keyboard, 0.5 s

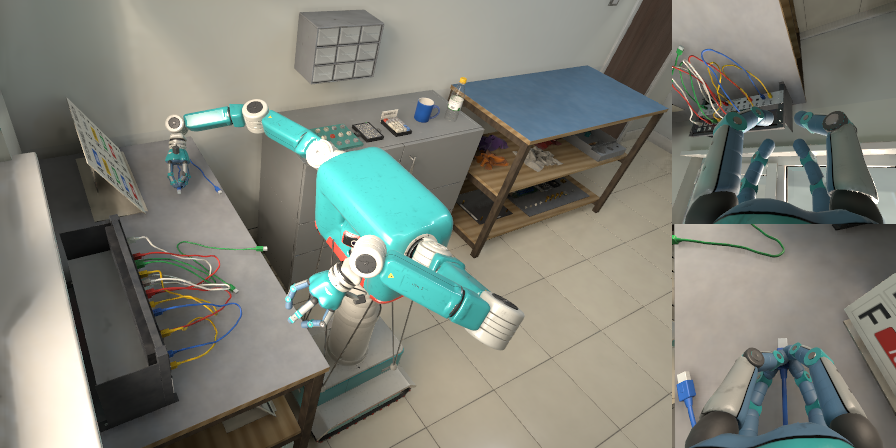R -405 1105 1382, 15 69 -71, -79 51 34, 2, tips 0 -2 120, 6 0 123, 0 14 122, -16 0 122. L 40 839 652, -57 81 -11, 71 42 -57, 35, tips 0 24 123, 25 0 123, 0 -24 123, -24 0 123. Base. Camera 1164, 10 66 75, 99 -14 0

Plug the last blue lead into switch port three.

R> r7 s1 x2
